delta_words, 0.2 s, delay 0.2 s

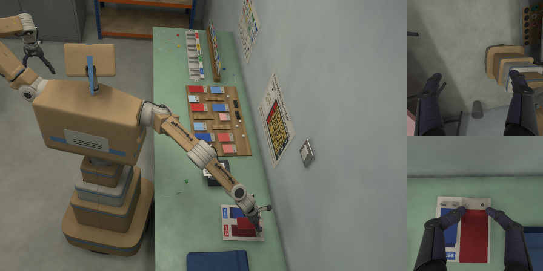R 471 1424 623, 50 87 2, 4 0 -100, 37, tips 0 -26 146, 0 28 147. L -661 1293 1327, 0 100 0, 99 0 -16, 126, tips 0 75 146, 0 -74 147. Base. Camera 1528, 12 79 60, 99 -15 0

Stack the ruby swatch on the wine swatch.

R right 2 down 38 near 8 cw 1 close 15t500528488i500459480 L right 0 tipaway 0
